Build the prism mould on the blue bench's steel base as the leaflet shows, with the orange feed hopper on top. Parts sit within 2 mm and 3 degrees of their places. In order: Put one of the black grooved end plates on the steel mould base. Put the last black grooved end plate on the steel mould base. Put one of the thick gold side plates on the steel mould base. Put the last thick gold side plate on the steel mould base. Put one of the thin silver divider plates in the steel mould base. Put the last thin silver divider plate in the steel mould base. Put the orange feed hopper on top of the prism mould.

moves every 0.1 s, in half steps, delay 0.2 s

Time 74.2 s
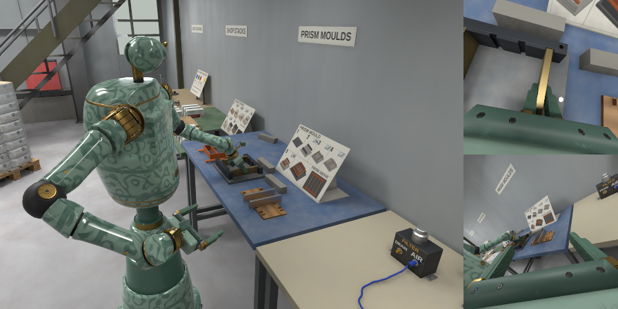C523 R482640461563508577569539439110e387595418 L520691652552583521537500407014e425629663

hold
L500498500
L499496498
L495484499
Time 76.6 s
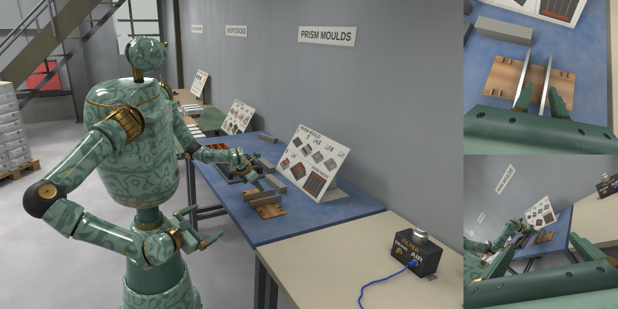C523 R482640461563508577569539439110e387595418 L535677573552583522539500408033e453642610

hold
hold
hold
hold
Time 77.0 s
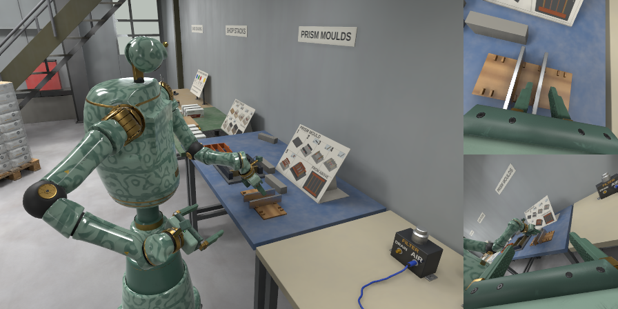C523 R482640461563508577569539439110e387595418 L536679572552582522539500408033e454642609

hold
L499500503
L500500504
hold
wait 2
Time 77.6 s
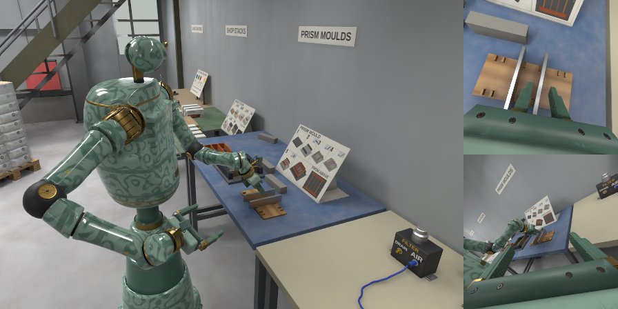C523 R482640461563508577569539439110e387595418 L536679573552582522539500408033e454642609

L504508500501502502500
L512520500503502501500
L518534503
L520544507
L520546507
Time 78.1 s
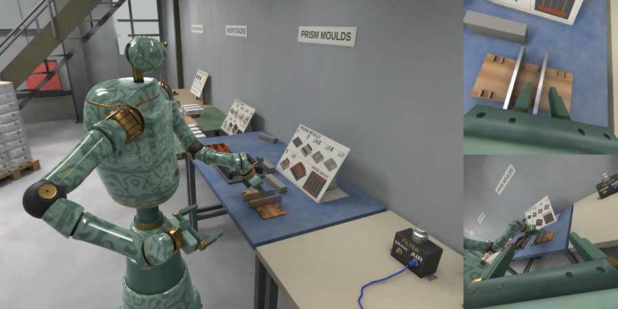C523 R482640461563508577569539439110e387595418 L538682573552582522538501408033e456641609

L518542508500500500489
L513534506
L509522504
L504512502
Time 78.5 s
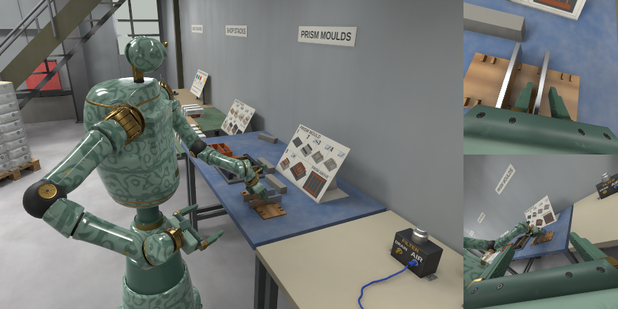C523 R482640461563508577569539439110e387595418 L542690574552582523538501408025e459639609

hold
hold
L500500500500500500478
hold
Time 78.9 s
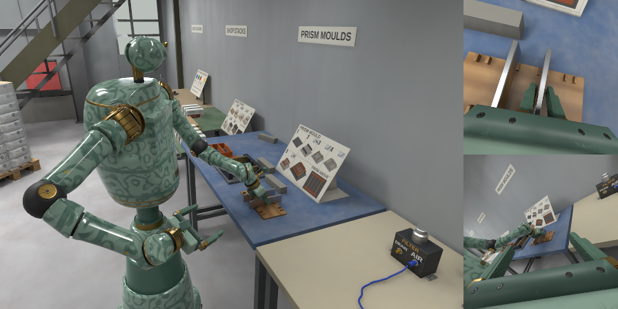C523 R482640461563508577569539439110e387595418 L543694575552582523538501408022e460638609

hold
hold
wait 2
L499488498
L499472498
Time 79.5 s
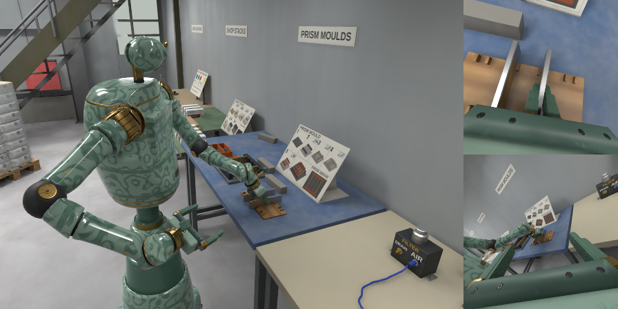C523 R482640461563508577569539439110e387595418 L543694575552582523538501408010e460638609

L500452500
L499440503
L495422512
L489416529
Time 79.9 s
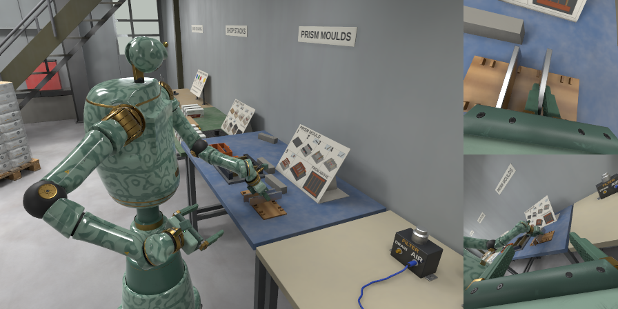C523 R482640461563508577569539439110e387595418 L543687575552583522538501408010e459639609

L482440561500502500500
L474474591
L471492605498500501500
L467496607499498503500
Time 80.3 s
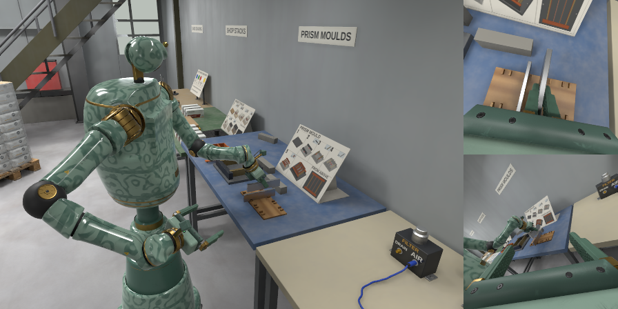C523 R482640461563508577569539439110e387595418 L539674586552583521537501407010e455641619

L466496605e454502576
L467496602501500502500
L468496604499500503500
L467496607
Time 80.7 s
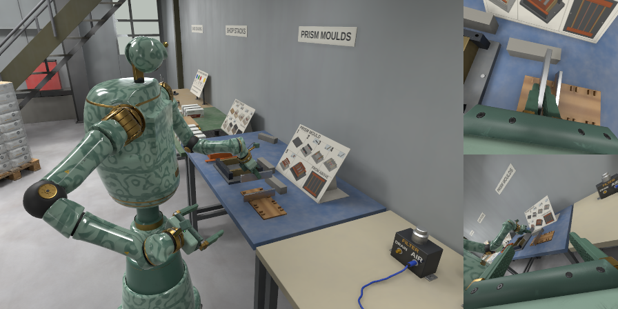C523 R482640461563508577569539439110e387595418 L532674608550584521537501407010e445641636

L466498605498500501500
L467498602499500503500
L467496602e452460572
L467496602499498503500e451456568
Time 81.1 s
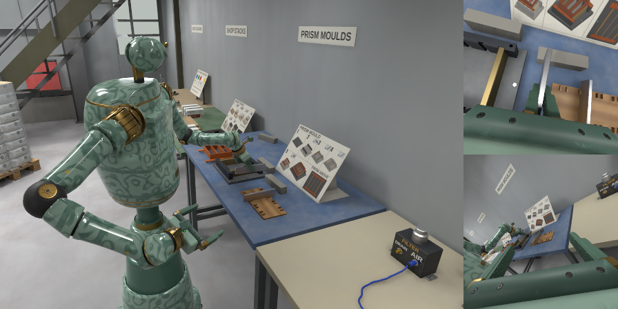C523 R482640461563508577569539439110e387595418 L525675630549585520537500407010e435635654

L467498602e453450567
L467498602e456444563
L470500592501500502500e461448553
L474502575499500503500e471456538
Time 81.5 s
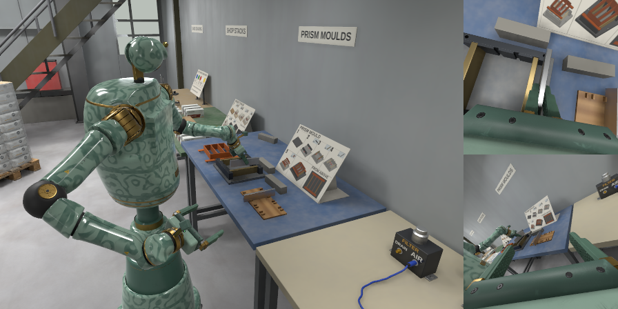C523 R482640461563508577569539439110e387595418 L519675652548586519538500407010e425624668

L482508552
L489508529
L494506513
hold
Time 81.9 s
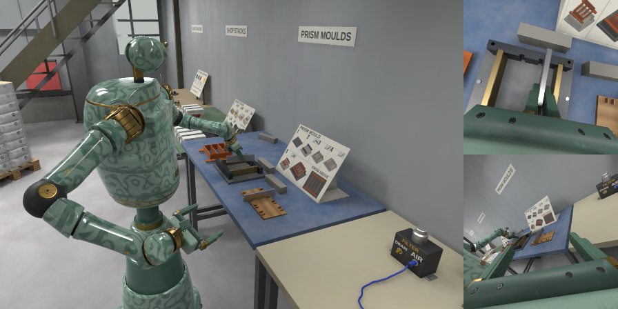C523 R482640461563508577569539439110e387595418 L515676663546587519537500407010e421618673

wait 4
L499496498
hold
L499496498
hold
hold
L499498498
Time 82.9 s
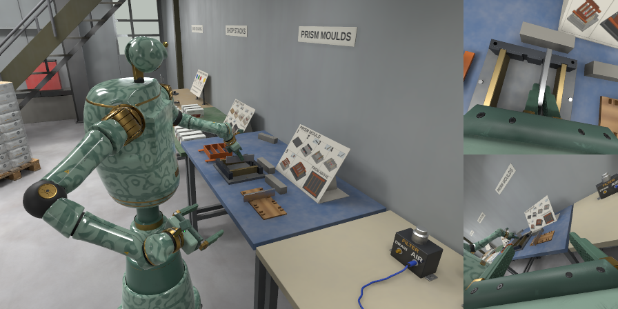C523 R482640461563508577569539439110e387595418 L515677664547586519538500407010e420618673

L497502499
L497504499
L498506501
L498506501
L498506501
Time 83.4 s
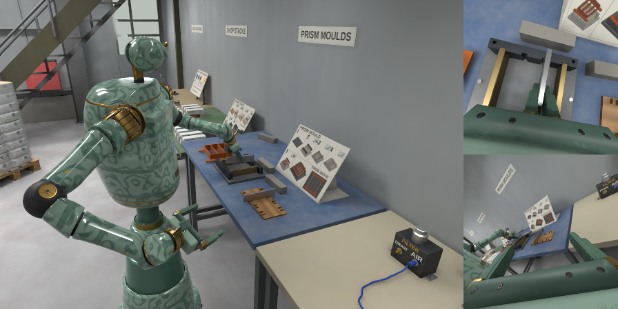C523 R482640461563508577569539439110e387595418 L515679664547586519537500407010e420619673

L500506500502500499500
L502506499
L502506499501500497500
L503504501500500496500
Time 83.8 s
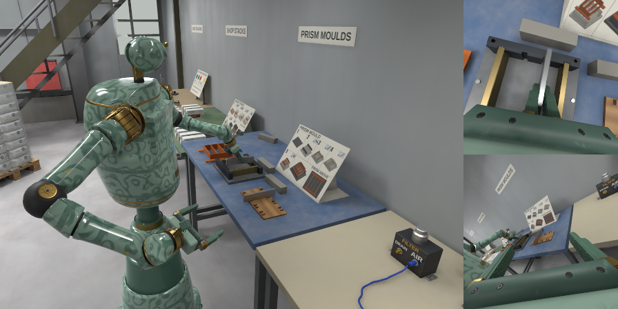C523 R482640461563508577569539439110e387595418 L515681664547586520538501407010e420620672

L501502502501500495500
L500500500501500495500
L500500500504500495500
L500502500504500495500
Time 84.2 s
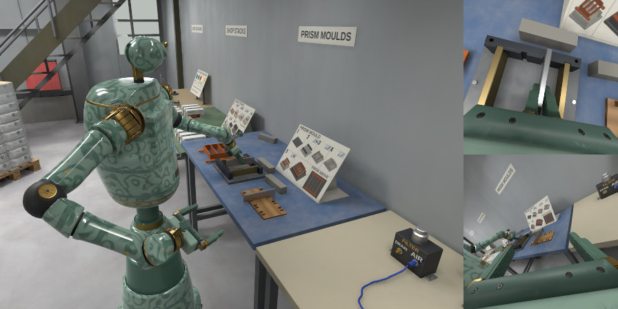C523 R482640461563508577569539439110e387595418 L515682664549585520538500407010e419621671

L499504498501500495500
L497506499
L497508499501500497500
L497508499
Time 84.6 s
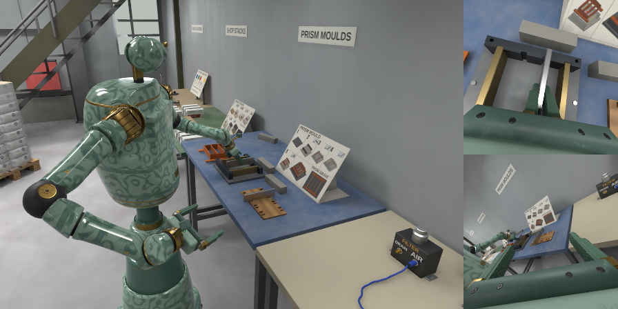C523 R482640461563508577569539439110e387595418 L515683664552582521538500407010e418622670

L497508499
L499506498
L499508498
L499508498
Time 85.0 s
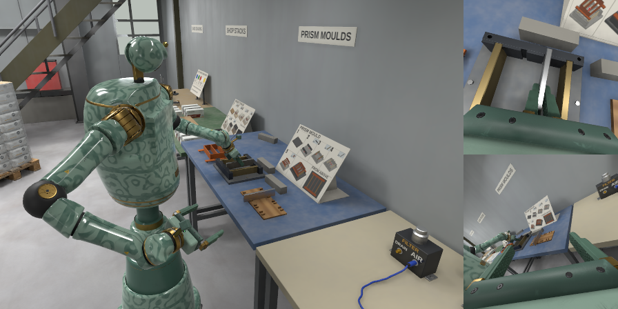C523 R482640461563508577569539439110e387595418 L515686664553582522537500407010e417623669

L499508498
L499508498
L497508499
L497508499
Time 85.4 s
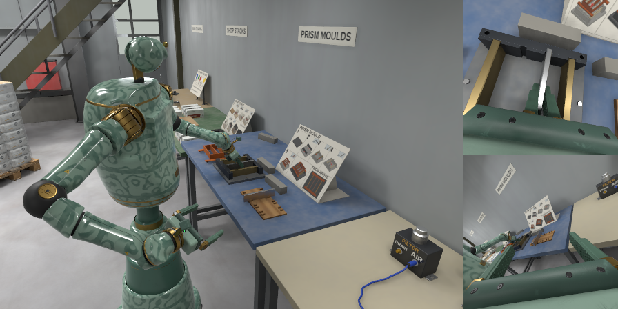C523 R482640461563508577569539439110e387595418 L515688664553582522537500407010e418624668

L499508498
L500506500
L500506500
L499508498
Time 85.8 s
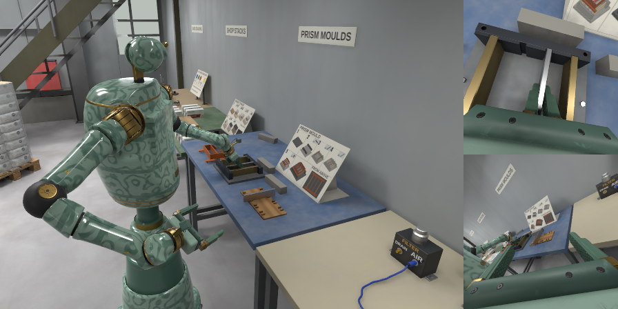C523 R482640461563508577569539439110e387595418 L515691664553582522537500407010e418625667

L499508498
hold
hold
L497502499499500498520
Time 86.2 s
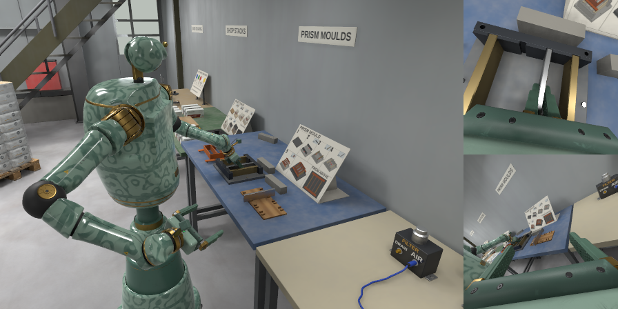C523 R482640461563508577569539439110e387595418 L515691664553582522538501407010e418625667

L497500499
L501496502
L500494500
L495482499e494498501
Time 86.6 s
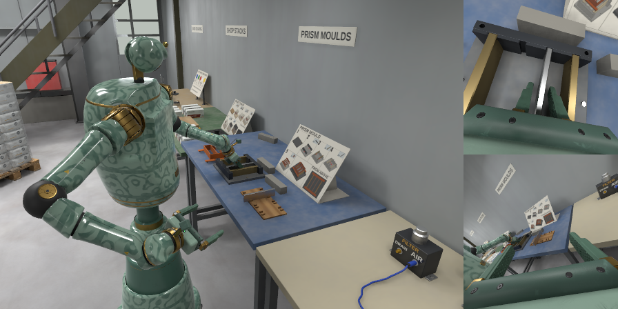C523 R482640461563508577569539439110e387595418 L515691664553582521537500407030e418625667

L488468495
L480448493
L478432485
L486438457
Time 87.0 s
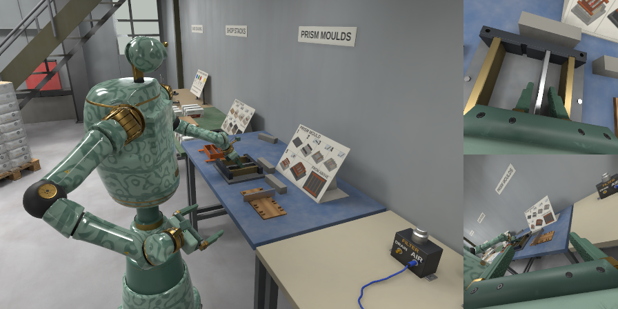C523 R482640461563508577569539439110e387595418 L513685663553582522538500407030e415622670

L499454427499500503504e512524481
L514474404e529554455
L524490394e541566439
L529496391e548566428
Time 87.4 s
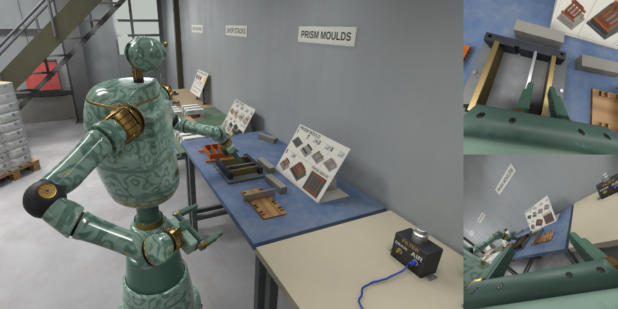C523 R482640461563508577569539439110e387595418 L512675650553582521538500407030e417625667

L527498392500500500505e549560421
L527498392
L527498392
L527498392
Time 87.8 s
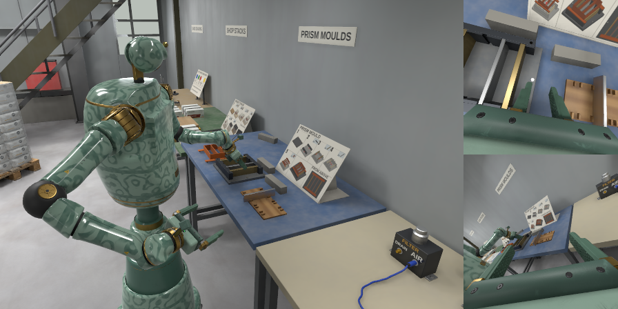C523 R482640461563508577569539439110e387595418 L518674627552582522538500407035e427638651

L526500390
L527500392498498501500
L528502393498498501503
L528506405
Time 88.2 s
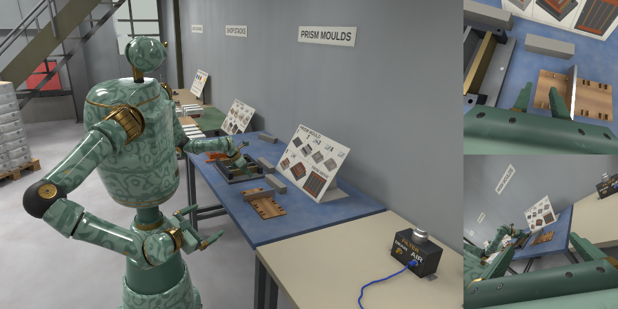C523 R482640461563508577569539439110e387595418 L523674607552582522538500408035e435644637

L526512422
L520516451499500498496
L516518477
L508512493
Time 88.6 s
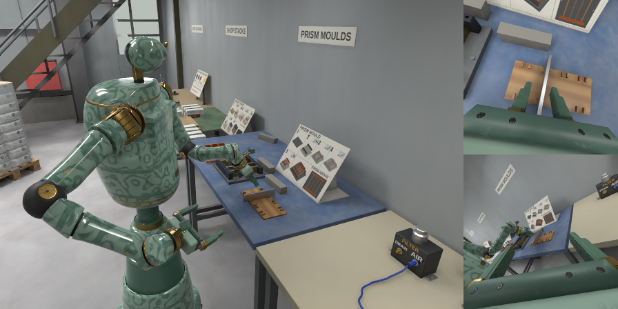C523 R482640461563508577569539439110e387595418 L529676588552583522539500408038e444645621

L502504499
hold
hold
hold
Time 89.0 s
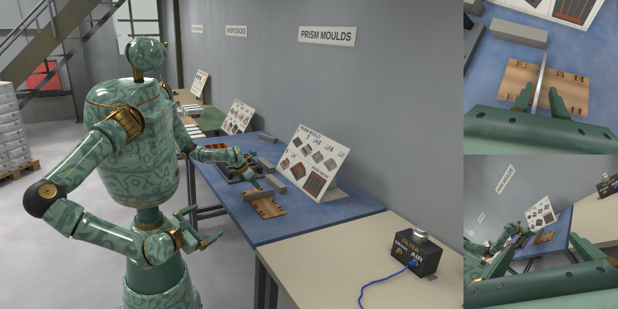C523 R482640461563508577569539439110e387595418 L530678586552582522539500408034e446645619

hold
L500500500
L500502500
L504510502501502502500
L510520506
L516534507
L519544510
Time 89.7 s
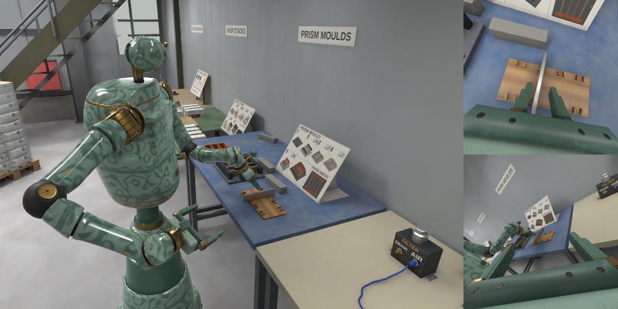C523 R482640461563508577569539439110e387595418 L531680587552583522538500408034e447645619

L519548510500502500500
L517544509500502500488
L513534506
L509522504500500500500
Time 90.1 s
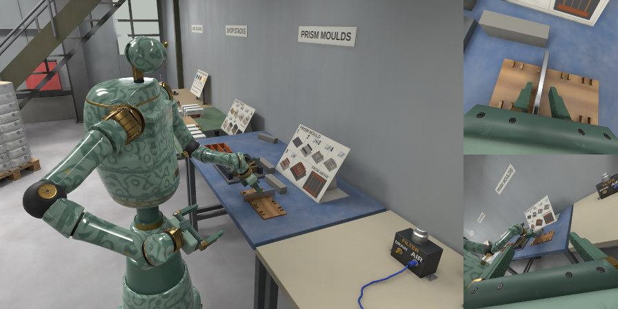C523 R482640461563508577569539439110e387595418 L535688588552583522538501407034e449643621

L505510501
hold
hold
L498500501500500500478
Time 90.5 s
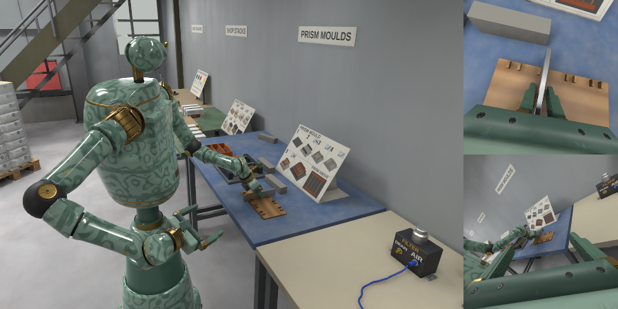C523 R482640461563508577569539439110e387595418 L537694589552583522538501407022e451642621

hold
L500500500
hold
hold
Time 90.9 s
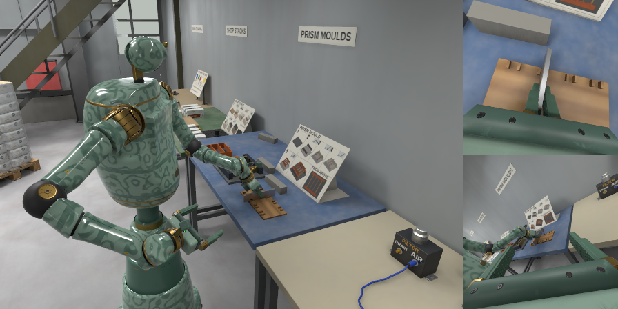C523 R482640461563508577569539439110e387595418 L537694589552583522538501407010e451642621

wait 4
L501502502
hold
hold
hold
L501488502
L501472502
L501448502
L498432504
L493420520
